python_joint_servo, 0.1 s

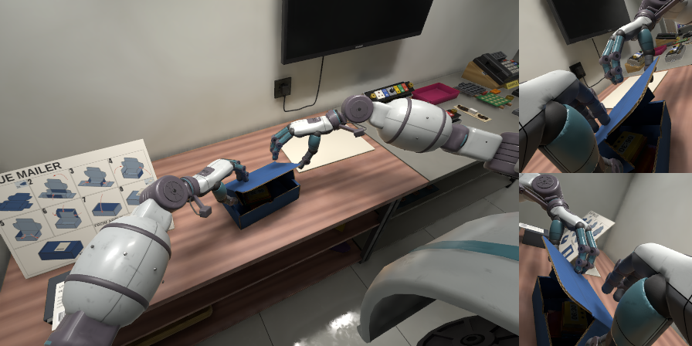R joints 66 42 -49 107 86 -45 -19, 675 2 158, 1 46 -89, 46 79 41, 70, tips 23 13 153, 31 104 154, 6 103 154. L joints 49 60 -36 110 101 -37 -31, 651 192 130, 11 -47 -88, -60 67 -43, 53, tips 22 -21 153, 30 -95 154, 6 -94 155. Torso joints 465. Base. Camera 138 332 697, 67 -28 -69, -42 -91 -4
right.servo_j([1.143, 0.724, -0.861, 1.868, 1.494, -0.789, -0.323])
right.gripper.move(0.070)
right.move_thumb(0.023, 0.013, 0.153)
right.move_index(0.031, 0.104, 0.154)
right.move_middle(0.006, 0.103, 0.154)
left.servo_j([0.851, 1.048, -0.634, 1.924, 1.763, -0.640, -0.549])
left.gripper.move(0.053)
left.move_thumb(0.022, -0.021, 0.153)
left.move_index(0.030, -0.095, 0.154)
left.move_middle(0.006, -0.094, 0.155)
torso.move(0.465)
base.move(0.000, 0.000, 0.000)

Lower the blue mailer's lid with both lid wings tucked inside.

right.servo_j([1.185, 0.752, -0.871, 1.983, 1.188, -0.822, 0.101])
right.gripper.move(0.076)
right.move_thumb(0.022, 0.010, 0.153)
right.move_index(0.029, 0.106, 0.154)
right.move_middle(0.006, 0.105, 0.154)
left.servo_j([0.852, 1.047, -0.636, 1.923, 1.760, -0.641, -0.545])
left.gripper.move(0.051)
left.move_thumb(0.022, -0.023, 0.153)
left.move_index(0.030, -0.094, 0.154)
